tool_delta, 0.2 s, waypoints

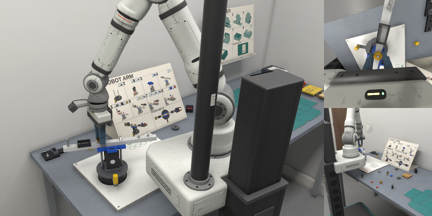R -207 638 1002, 0 100 0, -53 0 85, 26. Base. Camera 827, 1 45 89, 100 -2 0

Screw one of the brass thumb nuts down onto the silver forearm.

R500500500500500557474 B500500500
